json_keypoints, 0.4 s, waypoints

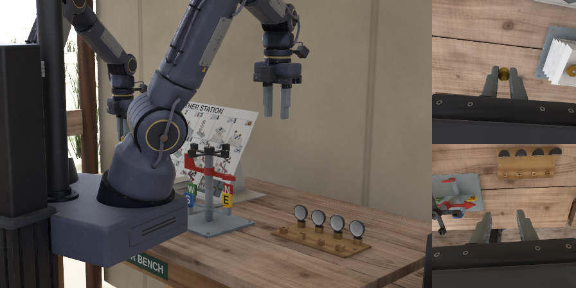R 401 -300 316, 0 0 -100, -21 -98 0, 40. L 519 282 178, 1 0 -100, -23 -97 0, 17. Base. Camera -960 -997 533, 83 53 -19, 54 -84 0
{"right": {"points": [401.4, -300.5, 435.7, 407.4, -271.1, 315.8, 395.1, -329.5, 315.7]}, "left": {"points": [518.2, 282.1, 298.1, 515.1, 264.6, 178.0, 523.4, 300.2, 178.2]}, "base": [0.0, 0.0, 0.000]}

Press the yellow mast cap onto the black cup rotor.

{"right": {"points": [401.3, -300.7, 435.8, 407.3, -271.2, 315.8, 395.1, -329.7, 315.7]}, "left": {"points": [480.5, 144.8, 350.0, 475.8, 136.2, 230.0, 485.7, 153.5, 230.1]}, "base": [0.1, 0.2, 0.000]}
